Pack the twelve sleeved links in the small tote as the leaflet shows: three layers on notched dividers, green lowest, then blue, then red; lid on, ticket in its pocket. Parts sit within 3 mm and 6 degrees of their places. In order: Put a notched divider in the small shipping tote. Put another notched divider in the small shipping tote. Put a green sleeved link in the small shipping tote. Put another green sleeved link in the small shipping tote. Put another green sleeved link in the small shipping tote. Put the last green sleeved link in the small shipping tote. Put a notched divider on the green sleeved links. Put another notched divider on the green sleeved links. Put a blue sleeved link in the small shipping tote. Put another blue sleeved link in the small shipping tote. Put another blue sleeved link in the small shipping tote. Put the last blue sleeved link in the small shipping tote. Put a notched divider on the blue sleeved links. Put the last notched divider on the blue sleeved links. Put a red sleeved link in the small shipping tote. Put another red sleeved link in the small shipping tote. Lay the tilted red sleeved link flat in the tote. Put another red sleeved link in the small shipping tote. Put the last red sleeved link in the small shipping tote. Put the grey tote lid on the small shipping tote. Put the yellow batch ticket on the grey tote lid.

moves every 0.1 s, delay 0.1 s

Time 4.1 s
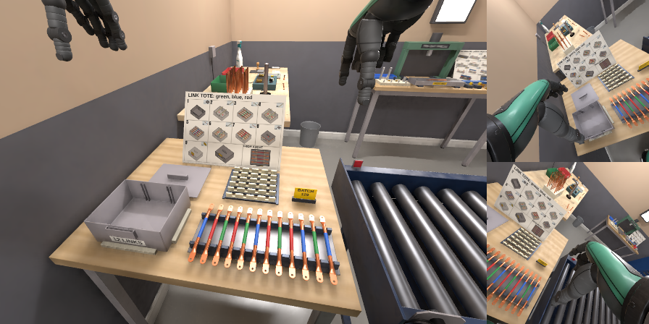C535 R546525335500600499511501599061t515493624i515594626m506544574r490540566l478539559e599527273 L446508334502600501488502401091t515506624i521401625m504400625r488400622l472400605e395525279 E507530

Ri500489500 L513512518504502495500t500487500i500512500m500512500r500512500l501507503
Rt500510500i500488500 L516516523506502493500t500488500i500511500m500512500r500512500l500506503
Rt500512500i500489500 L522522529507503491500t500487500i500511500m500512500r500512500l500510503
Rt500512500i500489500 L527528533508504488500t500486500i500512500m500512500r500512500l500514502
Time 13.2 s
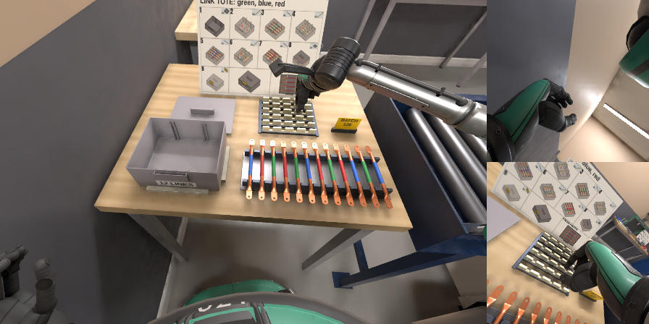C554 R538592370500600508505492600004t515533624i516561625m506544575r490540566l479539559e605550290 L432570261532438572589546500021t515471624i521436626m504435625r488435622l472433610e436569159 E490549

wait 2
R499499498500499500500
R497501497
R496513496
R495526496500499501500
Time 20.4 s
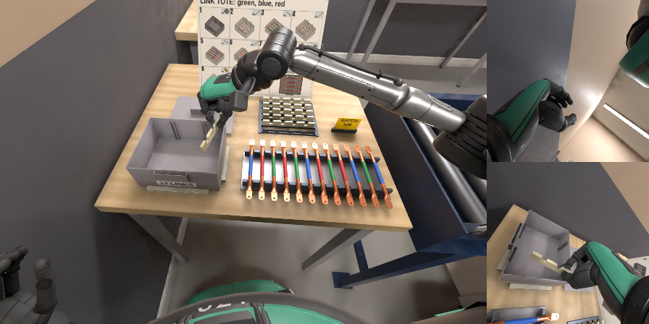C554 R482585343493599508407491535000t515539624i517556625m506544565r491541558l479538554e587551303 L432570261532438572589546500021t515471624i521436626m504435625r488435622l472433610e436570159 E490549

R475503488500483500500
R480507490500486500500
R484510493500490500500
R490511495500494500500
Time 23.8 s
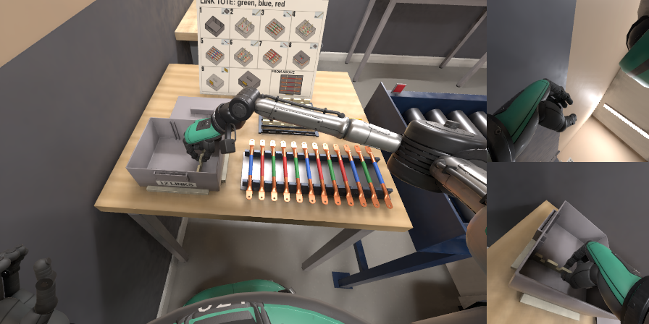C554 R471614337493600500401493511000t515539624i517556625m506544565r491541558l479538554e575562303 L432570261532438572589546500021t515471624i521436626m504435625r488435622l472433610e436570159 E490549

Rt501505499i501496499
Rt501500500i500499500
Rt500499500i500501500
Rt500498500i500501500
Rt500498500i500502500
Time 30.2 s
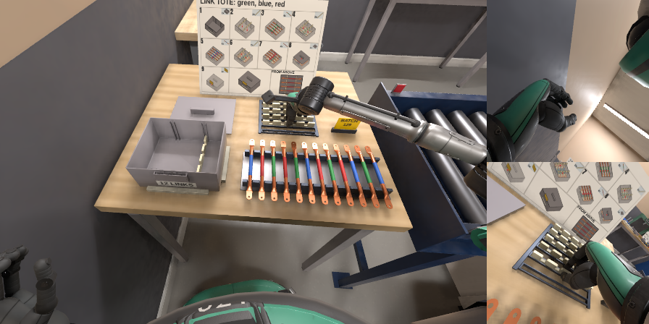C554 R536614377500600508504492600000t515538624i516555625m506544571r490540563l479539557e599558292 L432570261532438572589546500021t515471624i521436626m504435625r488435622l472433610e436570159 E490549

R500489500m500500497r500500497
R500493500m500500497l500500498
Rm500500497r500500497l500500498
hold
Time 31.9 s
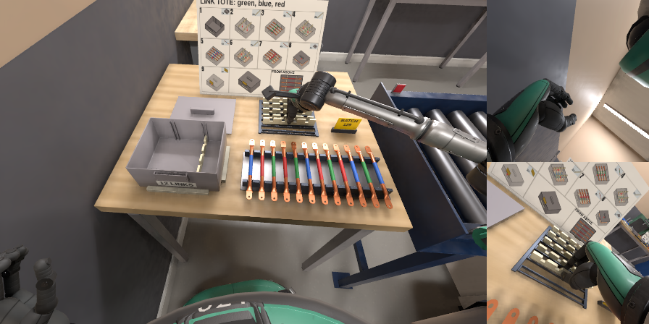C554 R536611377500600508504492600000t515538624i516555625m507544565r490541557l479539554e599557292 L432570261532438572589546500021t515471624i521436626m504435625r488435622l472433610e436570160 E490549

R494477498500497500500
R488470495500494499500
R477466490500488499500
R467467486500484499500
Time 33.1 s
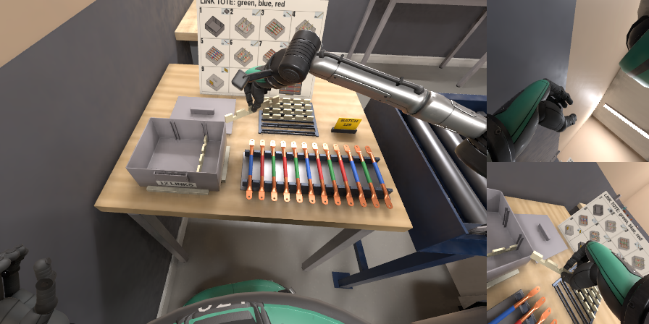C554 R501588361497600509447490584000t515538624i516555625m507544565r490541557l479539554e591551300 L432570261532438572589546500021t515471624i521436626m504435625r488435622l472433610e436570159 E490549

R460496484501479499500
R459497484501480500500
R459497483501480500500
R460498482500480500500e477498511
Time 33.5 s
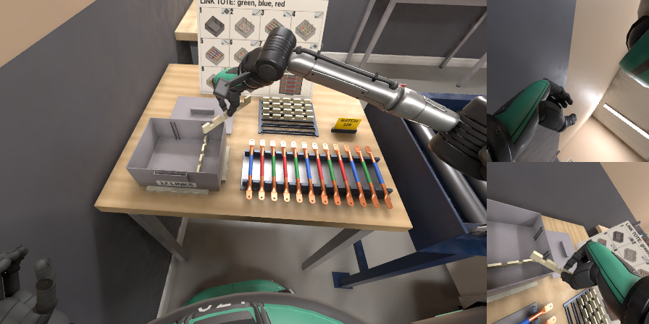C554 R485587354495599509425490565000t515538624i516555625m507544565r490541557l479539554e583552304 L432570261532438572589546500021t515471624i521436626m504435625r488435622l472433610e436570159 E490549

R460498483500480500500
R460498483501480500500
R460500482501479499500
R461500483501480499500
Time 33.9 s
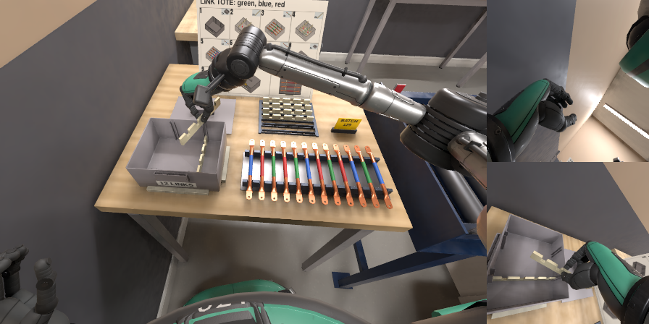C554 R469586347493599508410490542000t515538624i516555625m507544565r490541557l479539554e572552308 L432570261532438572589546500021t515471624i521436626m504435625r488435622l472433610e436570160 E490549

R462501484500481500500
R465502485500483500500
R471503487500485500500
R477505490501488500500
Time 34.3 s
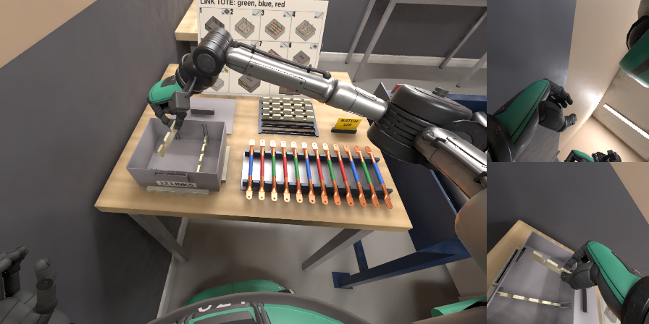C554 R454587340492599507402491517000t515538624i516555625m507544565r490541557l479539554e560552310 L432570261532438572589546500021t515471624i521436626m504435625r488435622l472433610e436570160 E490549

R485506494501492500500
R491506496500496500500
R497504499
hold
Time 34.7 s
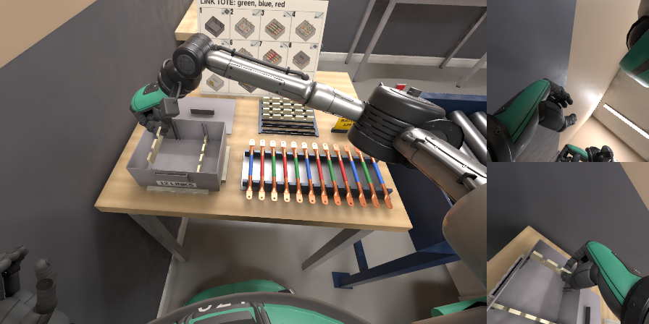C554 R449589338492599507401492507000t515538624i516555625m507544565r490541557l479539554e556553310 L432570261532438572589546500021t515471624i521436626m504435625r488435622l472433610e436570160 E490549

hold
hold
R500502501501500501500
R500505501
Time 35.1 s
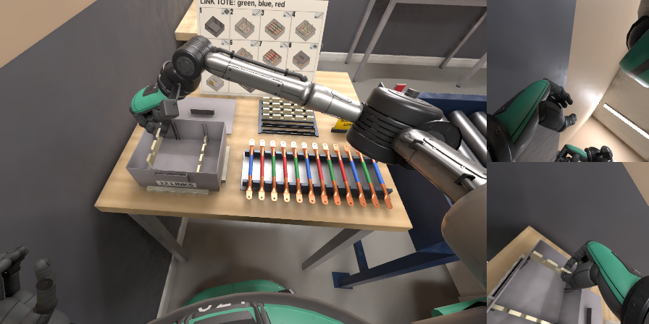C554 R448590338492599506401491507000t515538624i516555625m507544565r490541557l479539554e555553310 L432570261532438572589546500021t515471624i521436626m504435625r488435622l472433610e436570160 E490549

R500507501
R500506500
R500505500498500500500
R500504499497501500500
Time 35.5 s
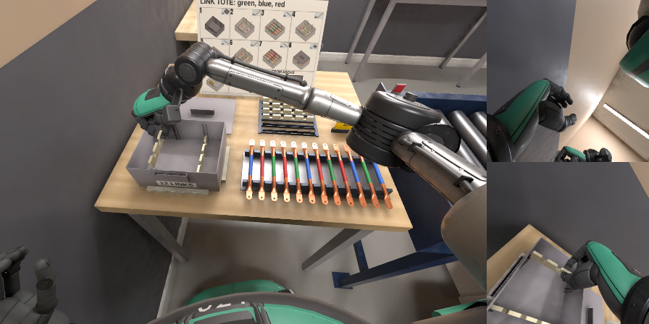C554 R448592338491599506401491507000t515538624i516555625m507544565r490541557l479539554e556555310 L432570261532438572589546500021t515471624i521436626m504435625r488435622l472433610e436570160 E490549

R500503500496501500500e498498501
R500504500496500500500
R500504501
R500504501
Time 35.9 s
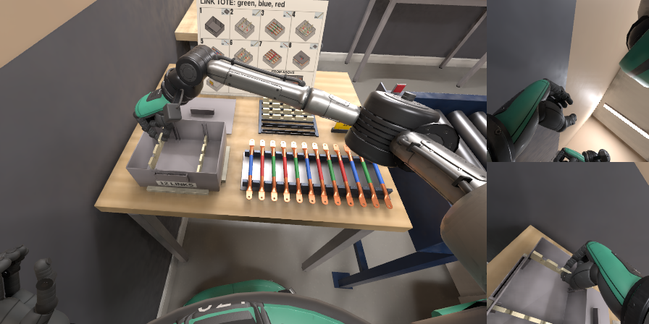C554 R448594338491600502401491508000t515538624i516555625m507544565r490541557l479539554e555555310 L432570261532438572589546500021t515471624i521436626m504435625r488435622l472433610e436570160 E490549

R500504500
R500506500
R500510500
R500514500
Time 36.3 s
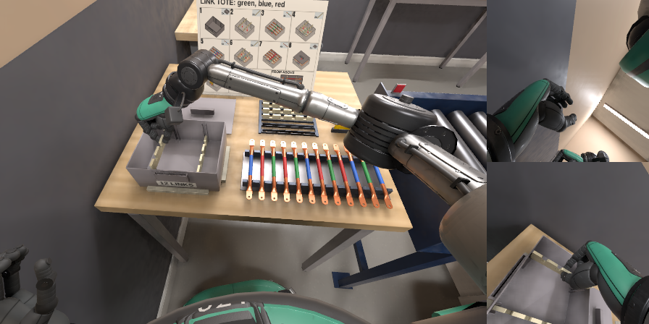C554 R448597338491600502401491508000t515538624i516555625m507544565r490541557l479539554e555556309 L432570261532438572589546500021t515471624i521436626m504435625r488435622l472433610e436570160 E490549

R500519500
R500522501
R500525500
R501524500
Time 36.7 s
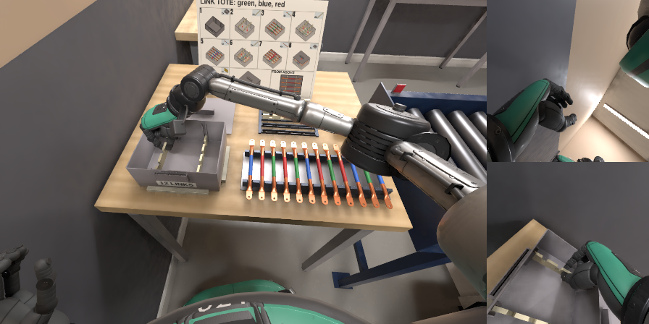C554 R448605338491600501401491508000t515538624i516555625m507544565r490541557l479539554e554560308 L432570261532438572589546500021t515471624i521436626m504435625r488435622l472433610e436570160 E490549

R501520500500500500500
R500515500
R500510500
R500506500
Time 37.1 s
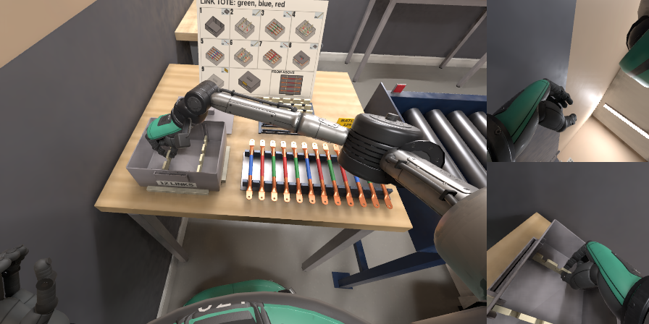C554 R448612338491600501401491508000t515539624i516555625m507544565r490541557l479539554e554563306 L432570261532438572589546500021t515471624i521436626m504435625r488435622l472433610e436570160 E490549

R500503500
hold
hold
hold
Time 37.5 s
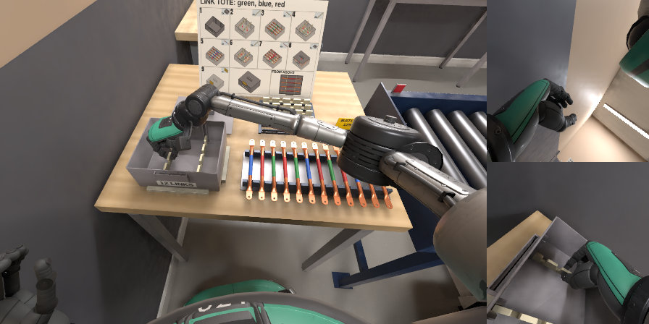C554 R448613338491600501401491508000t515539624i516555625m507544565r490541557l479539554e554563306 L432570261532438572589546500021t515471624i521436626m504435625r488435622l472433610e436570160 E490549

hold
Rt501507498i501493498l500499501
Rt500502499i500498499l500500501
Rt500499500i500501500l500501500
Rt500499500i500501500l500501500
Rt500498500i500502500
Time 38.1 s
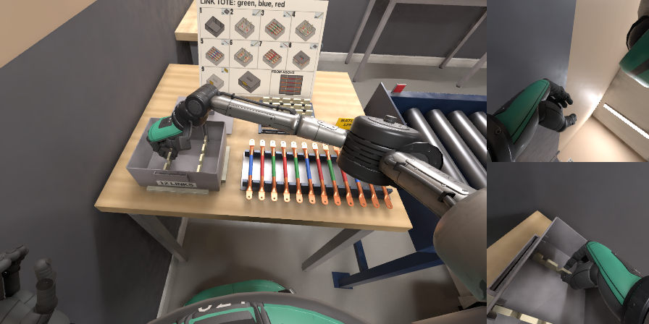C554 R448613338491600501401491508000t515537624i516556625m507544565r490541557l479539554e554563306 L432570261532438572589546500021t515471624i521436626m504435625r488435622l472433610e436570160 E490549

Rt500498500i499502500
Rt500497500i499503500
Ri499503500m500500502r500500502l501500501
Rt500498500m500499505l500500502
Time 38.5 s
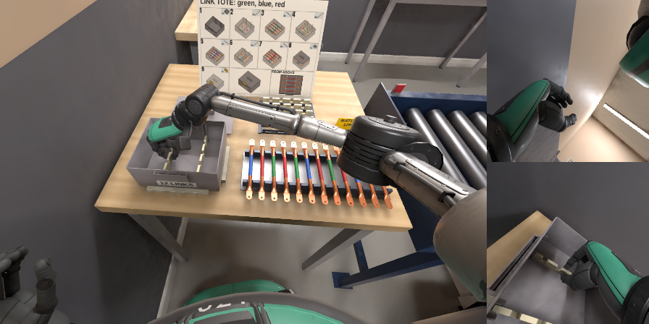C554 R448613338491600501401491508001t515535624i516558625m507544565r490541557l479539554e554563306 L432570261532438572589546500021t515471624i521436626m504435625r488435622l472433610e436570160 E490549

Ri500502500m500500504r500499506
R500499500t500499500r500499504l500500502
R500495500m500500502
R500489500r500500502l501500502
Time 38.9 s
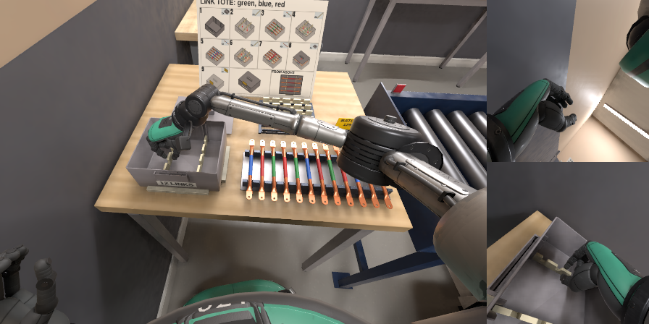C554 R448613338491600501401491508004t515533624i516561625m507544569r491540562l478539556e554563306 L432570261532438572589546500021t515471624i521436626m504435625r488435622l472433610e436570160 E490549

R502479500m500500502
R506470499m500500502r500500502l500500502e508486507
R517464498499500498500m500500502r499500502
R529463497499499497500m499500502
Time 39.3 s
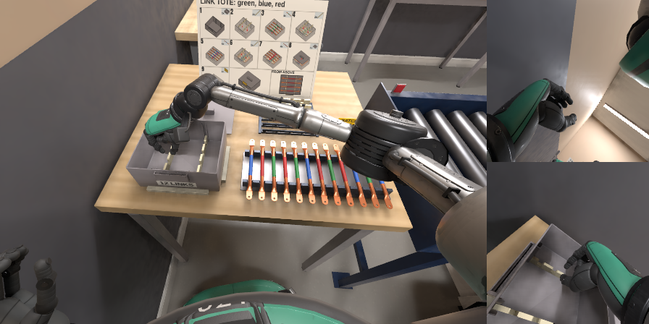C554 R450604338491600502401491508004t515533624i516561625m507543571r491540564l479539558e557558308 L432570261532438572589546500021t515471624i521436626m504435625r488435622l472433610e436570159 E490549

R540469496499499496500m499500502l500500501
R548478495499499496500m500500502r500500501
R553487494499499495500
R554493494499499495500
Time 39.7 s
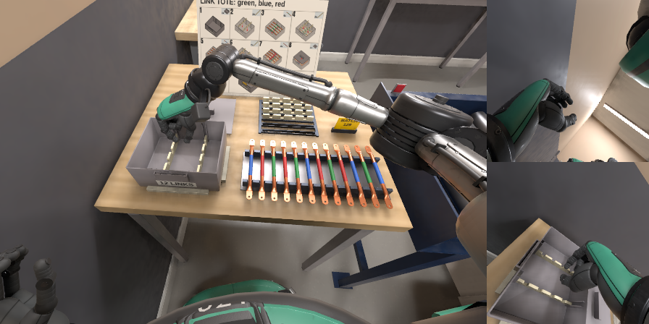C554 R466592337496600501400496507004t515533624i516561625m506543574r490540566l478539559e572554308 L432570261532438572589546500021t515471624i521436626m504435625r488435622l472433610e436570159 E490549

R554498494498499495500e542492487
R555502494498499495500e542491485
R555504494499499495500
R555506494499500494500
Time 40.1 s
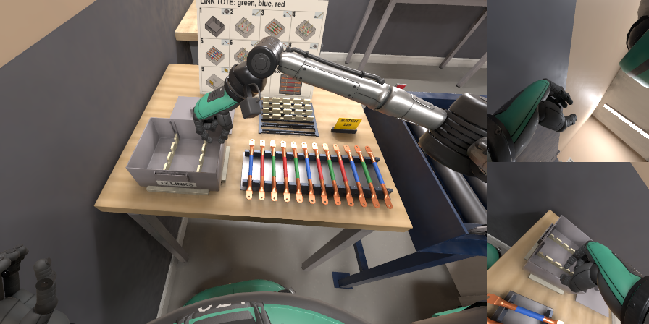C554 R488592335502600500400502506004t515533624i516561625m507543574r490540566l478539559e589551302 L432570261532438572589546500021t515471624i521436626m504435625r488435622l472433610e436570159 E490549

R555506495499500494500
R555508495498499495500
R554510494498499495500
R553512494499499495500
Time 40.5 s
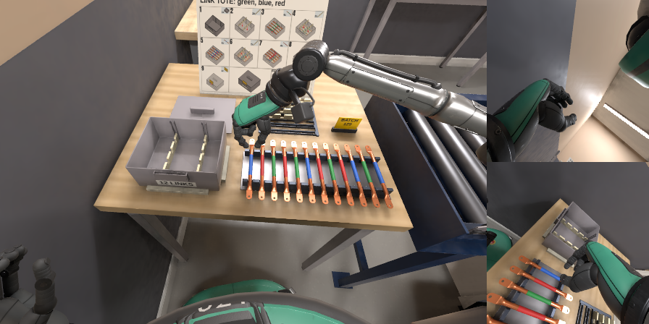C554 R509596331509600499401509507004t515533624i516561625m507543574r490540566l478539559e602549289 L430572260533438571589546499021t515471624i521436626m504435625r488435622l472433610e433571158 E490549

R549514495499499495500
R543516495499499496500
R533517497499500497500
R524517498499500498500
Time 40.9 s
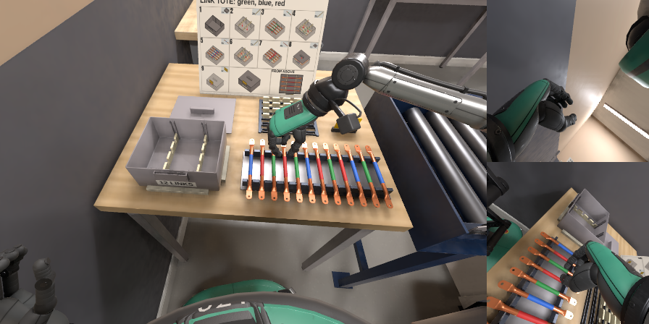C554 R528601329515599499401515506004t515533624i516561625m507543574r490540566l478539559e611546279 L430572260533438571589546499021t515471624i521436626m504435625r488435622l472433610e433571158 E490549

R514515499
R507510500500500499500
R503505500
R501502500
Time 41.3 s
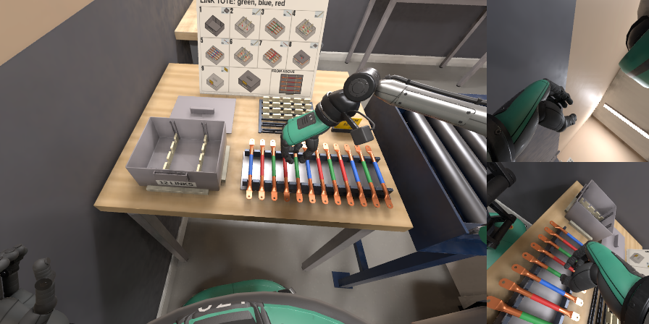C554 R533606328516599498401516505004t515533624i516561625m507543574r490540566l478539559e613547277 L430572260533438571589546499021t515471624i521436626m504435625r488435622l472433610e433571158 E490549

hold
hold
hold
R500504499
R501509499
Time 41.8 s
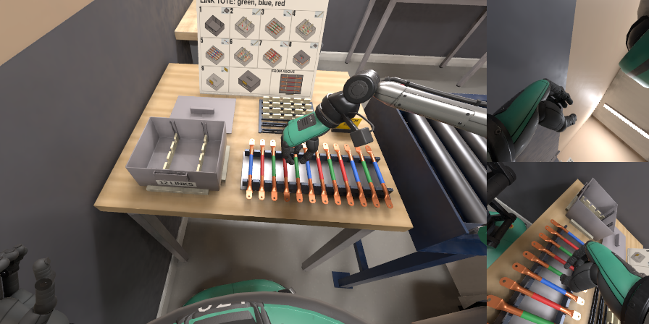C554 R534607328517599498402517506004t515533624i516561625m507543574r490540566l478539559e613547277 L430572260533438571589546499021t515471624i521436626m504435625r488435622l472433610e433571158 E490549

R502513499
R502513500
R502511500
R501507500
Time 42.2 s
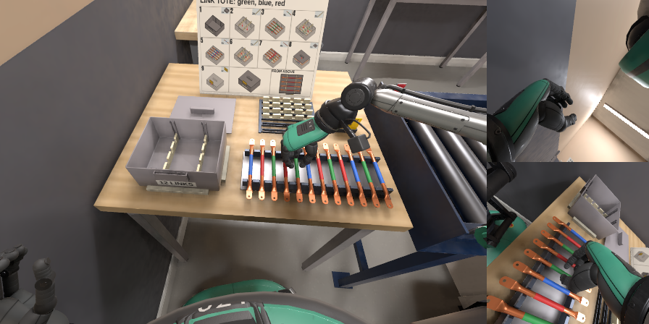C554 R534611328517599498402517506004t515533624i516561625m507543574r490540566l478539559e613548277 L430572260533438571589546499021t515471624i521436626m504435625r488435622l472433610e433571158 E490549

R500503500501500500500
hold
hold
Rt500502500i500498500
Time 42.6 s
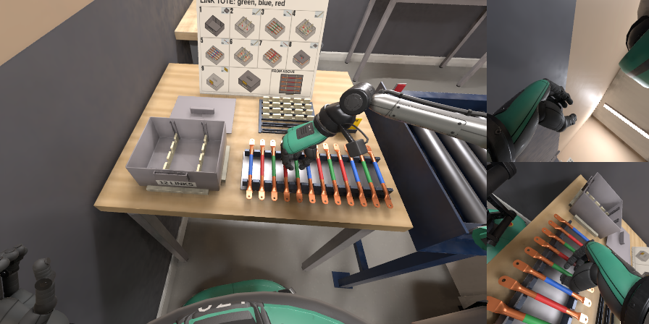C554 R535613328517599499402517506004t515533624i516560625m507543574r490540566l478539559e613548276 L430572260533438571589546499021t515471624i521436626m504435625r488435622l472433610e433571158 E490549

Rt500504500i500496500
Ri500496500
Rt500504500i500495500
Rt500501500i500498500
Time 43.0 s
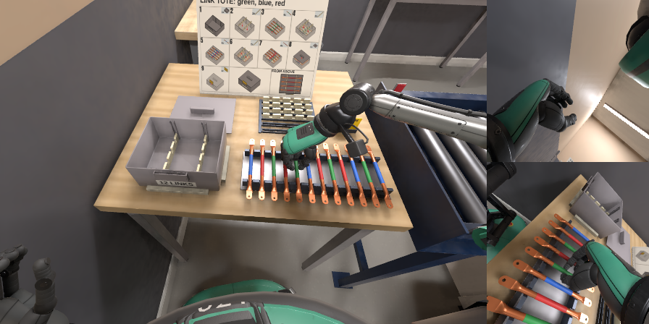C554 R535613328517599499402517506000t515535624i516558626m507543574r490540566l478539559e613548276 L430572260533438571589546499021t515471624i521436626m504435625r488435622l472433610e433571158 E490549

Rt501505498i501494498m500500499r500500498l501501499
R500499500t501508497i501492497m500500497r500500497l501501497e500496501
R500494500i501493497
R500488500t501509498i501492498m500500497r500500497
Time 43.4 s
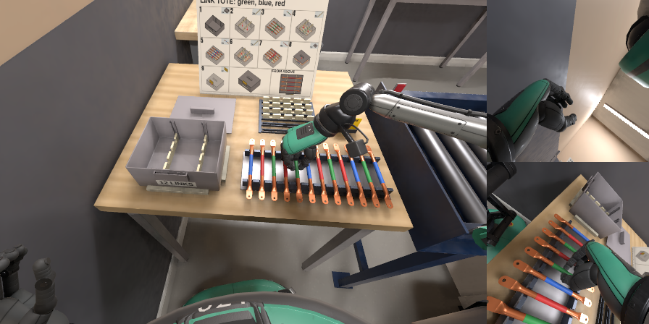C554 R535613328517599499402517506000t515536624i516556625m507543572r490540564l479540558e613547277 L430572260533438571589546499021t515471624i521436626m504435625r488435622l472433610e433571158 E490549

R500490499m500500497r500500497l500500498
Ri501492497m500500497l500500498
Rm500500497r500500497l501501498
Rm500500497r500501497l501501498
